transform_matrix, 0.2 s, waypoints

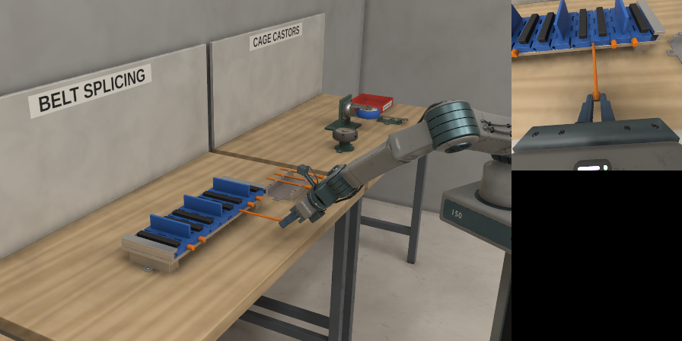R 543 -342 53, 34 -63 -70, -88 -48 0, 12. Base. Camera 1429 898 802, -50 -79 -36, -85 53 0
matrix: 0.334 -0.879 0.340 0.543 -0.613 -0.477 -0.630 -0.342 0.716 0.002 -0.698 0.053; gripper: 0.012
base: 0.000 0.000 0.000

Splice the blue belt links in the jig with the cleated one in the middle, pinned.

matrix: 0.334 -0.879 0.341 0.556 -0.613 -0.477 -0.630 -0.367 0.717 0.001 -0.698 0.053; gripper: 0.000
